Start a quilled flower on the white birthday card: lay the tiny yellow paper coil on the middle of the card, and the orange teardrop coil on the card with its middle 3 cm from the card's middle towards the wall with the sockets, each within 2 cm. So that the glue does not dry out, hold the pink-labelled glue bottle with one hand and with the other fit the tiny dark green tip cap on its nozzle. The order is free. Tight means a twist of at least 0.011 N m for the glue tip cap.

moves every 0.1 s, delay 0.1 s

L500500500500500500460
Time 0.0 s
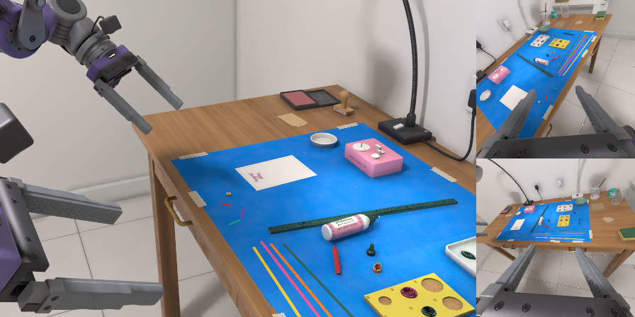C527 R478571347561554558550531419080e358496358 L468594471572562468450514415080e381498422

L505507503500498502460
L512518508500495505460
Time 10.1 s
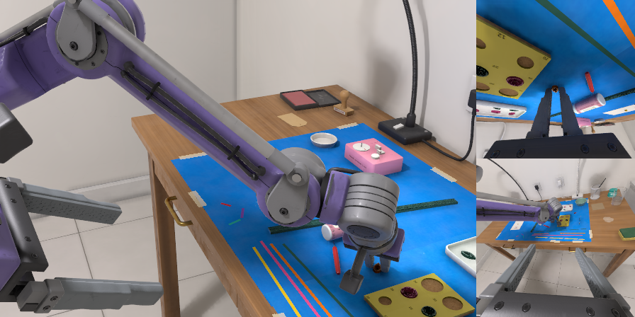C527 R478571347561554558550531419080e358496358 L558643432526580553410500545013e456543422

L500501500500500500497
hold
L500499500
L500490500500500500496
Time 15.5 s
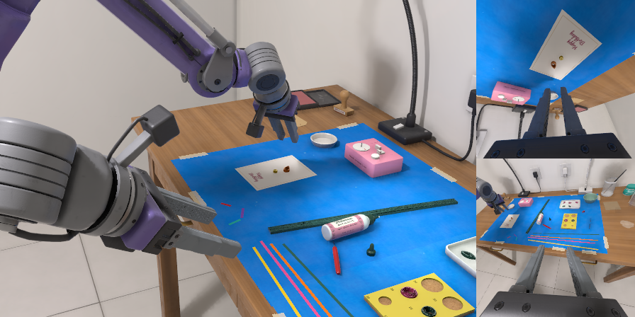C527 R499589380559561553552522417044e376500355 L528625517526581553410500545020e436516454

R525521539496499501500
R524521539495500500500
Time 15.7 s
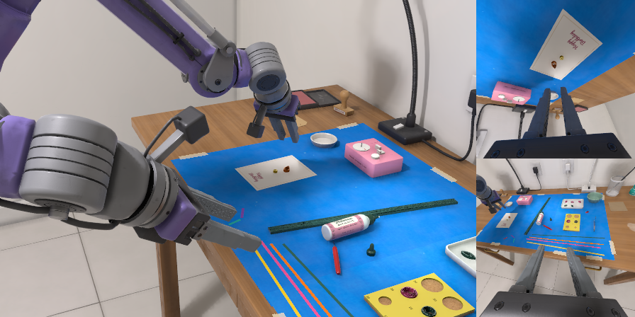C527 R504593389558564551552519417044e383502357 L528625517526580553410500545020e436516454

R524521539496500500500
R525521539496499500500
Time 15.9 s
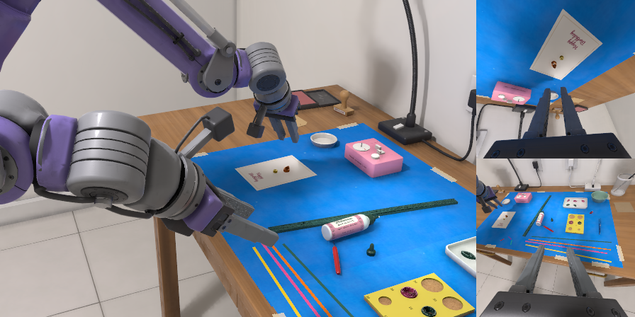C527 R510598398558565549552516416044e389505359 L528625517526580553410500545020e437516454

R525521539496499501500
R525521539496499501500
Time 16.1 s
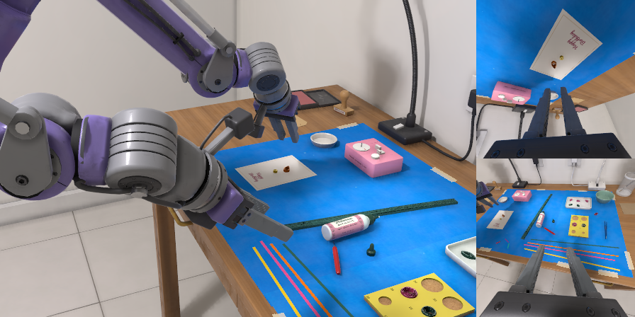C527 R515603406557567547553514416044e396509363 L528625517526580553410500545020e437516454

R524521539496499500500
R524521539496500500500
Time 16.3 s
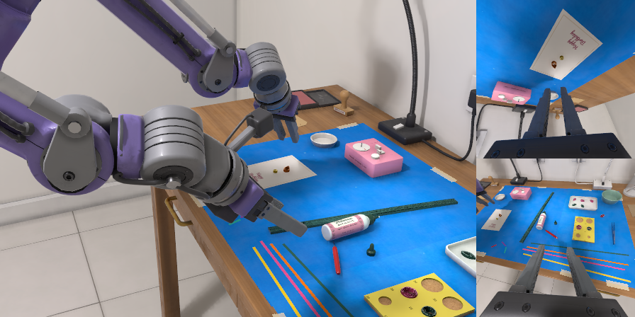C527 R522609417556569545554511416044e403514367 L528625517526580553410500545020e437516454

R525520539496500500500
R525521539495499500500
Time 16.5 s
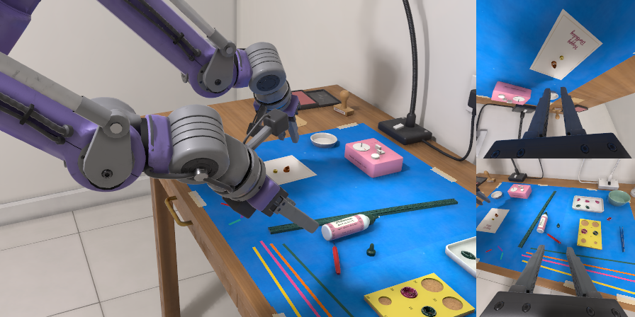C527 R526612424556570544553509416044e408520372 L528625517526580553410500545020e437516454

R524521539495499500500
R524521540496499500500
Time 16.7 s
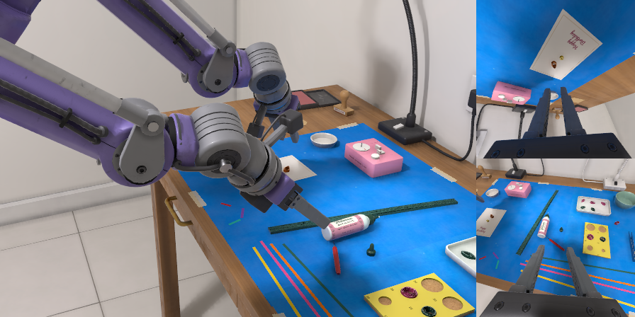C527 R533618434556572541554505416044e414526377 L528625517526580553410500545020e437516454

R525521540496499501500
R524521538496500501500
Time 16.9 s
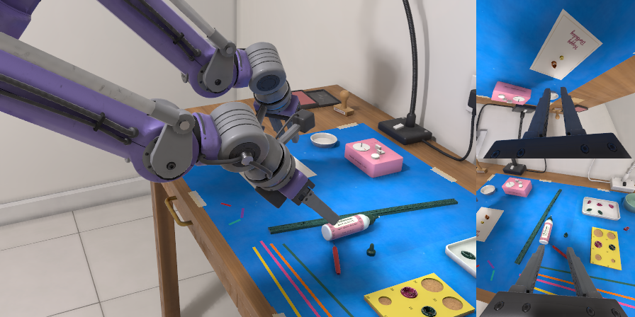C527 R537622441555573540555504416044e418535382 L528625517526580553410500545020e437516454

R521518533497500500500
R517514527497499499500
